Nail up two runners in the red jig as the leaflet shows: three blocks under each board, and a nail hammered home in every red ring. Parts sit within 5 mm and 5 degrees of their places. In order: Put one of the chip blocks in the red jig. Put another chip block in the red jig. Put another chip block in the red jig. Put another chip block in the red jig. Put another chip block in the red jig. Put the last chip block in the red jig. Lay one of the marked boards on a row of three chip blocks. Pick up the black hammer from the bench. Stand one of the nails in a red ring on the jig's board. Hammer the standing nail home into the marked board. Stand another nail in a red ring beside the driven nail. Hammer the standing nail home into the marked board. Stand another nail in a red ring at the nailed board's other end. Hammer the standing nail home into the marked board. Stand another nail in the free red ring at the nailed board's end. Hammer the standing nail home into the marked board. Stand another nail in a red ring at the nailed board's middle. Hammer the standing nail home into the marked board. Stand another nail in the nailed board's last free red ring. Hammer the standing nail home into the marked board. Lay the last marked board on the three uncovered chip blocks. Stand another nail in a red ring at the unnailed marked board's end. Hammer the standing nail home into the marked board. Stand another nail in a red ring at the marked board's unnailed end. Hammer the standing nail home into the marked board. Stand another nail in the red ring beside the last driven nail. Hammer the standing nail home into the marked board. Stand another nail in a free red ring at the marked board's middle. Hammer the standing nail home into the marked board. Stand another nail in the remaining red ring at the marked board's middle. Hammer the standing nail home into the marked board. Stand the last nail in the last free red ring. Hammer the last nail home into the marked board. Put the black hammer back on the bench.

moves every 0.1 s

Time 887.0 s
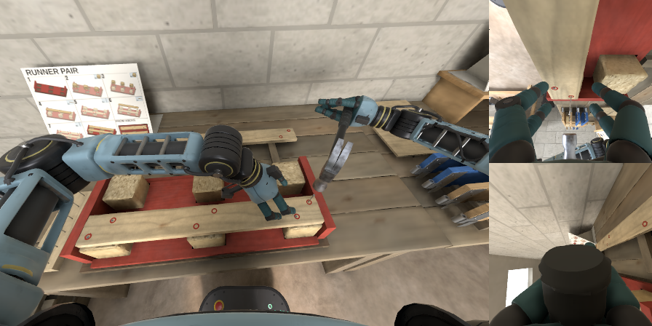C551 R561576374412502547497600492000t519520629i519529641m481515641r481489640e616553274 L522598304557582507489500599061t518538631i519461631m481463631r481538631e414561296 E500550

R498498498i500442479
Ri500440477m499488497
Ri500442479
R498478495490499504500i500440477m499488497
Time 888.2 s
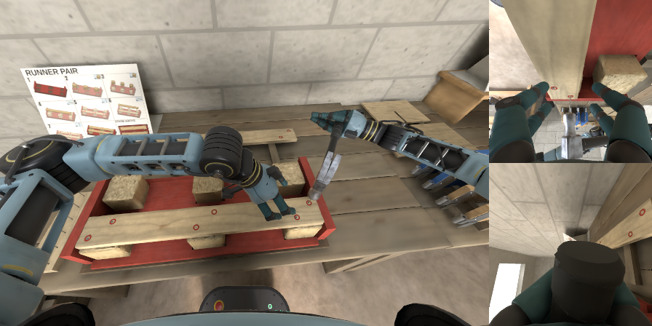C551 R560583374412500548500600500000t519520629i519529641m481505639r481488640e615558276 L522598303557582506489500599060t518538631i519462631m481463631r481538631e414561296 E500550

R502398482472498515500i500441479e516459478
R501442489482498510500i500452486m500501500e507478490
R497536504507500495500i500459491m500498500e492515513 Le501501500
R495609515529503482500i500454488e477547533
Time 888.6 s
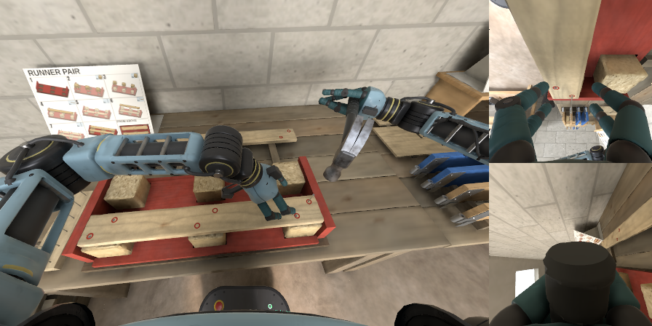C551 R561573373412500547496600492000t519521628i519531641m481513640r481489640e619550272 L522598304557582507489500599060t518538631i519462631m481463631r481538631e415561298 E500550

R495606514528503483500t500533464m500497500e477546529
R497548505512503492500t500533464i500448485m500495499e490522511
R499466492490500505500i500446484m500498499e509485492
R501413484476498513500i500444483e519463479
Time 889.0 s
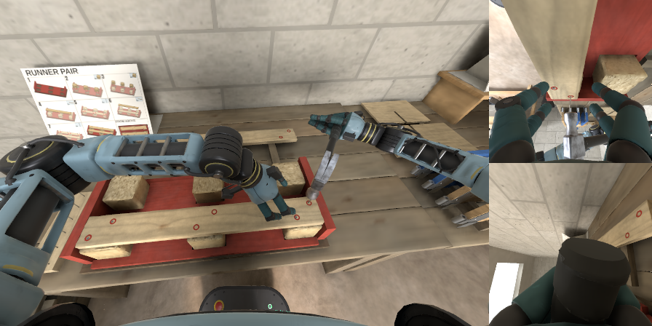C551 R560585374412500548501600502000t519522628i519531641m481510639r481489640e614559276 L522598303557582506489500599060t518538631i519462631m481463631r481538631e414561296 E500550

R503398482473498516500e517459477 Le500500500
R502428488479498511500i500440479
R498515502503500497500i500462493m500495500
R495599514527502483500i500457491m500496500
